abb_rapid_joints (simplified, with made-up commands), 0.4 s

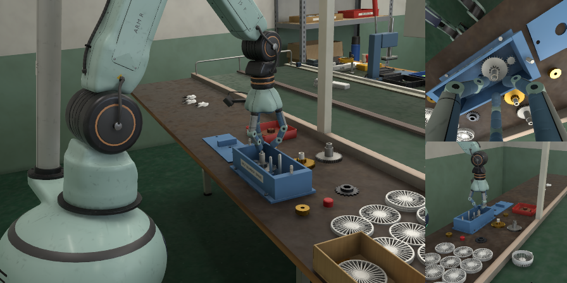R joints -1 10 119 0 39 -12, 384 7 90, 0 0 -100, 97 23 0, 28, tips 0 -22 146, 19 11 146, -19 11 146. Torso joints 155. Camera -306 -776 466, 53 78 -33, 82 -58 -7
MoveAbsJ [-1.1,10.3,119.2,-0.5,39.2,-11.8], v10, fine, tool0;
g_MoveTo 28.1;
Set_thumb [0.0,-22.3,146.1];
Set_index [19.0,10.9,146.3];
Set_middle [-18.9,11.1,146.2];
Set_torso [154.8];

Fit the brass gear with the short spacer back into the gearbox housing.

MoveAbsJ [1.2,18.8,104.0,0.2,45.9,5.0], v200, fine, tool0;
g_MoveTo 30.6;
Set_thumb [0.0,-22.7,146.1];
Set_index [19.5,11.0,146.6];
Set_middle [-20.5,11.5,146.7];
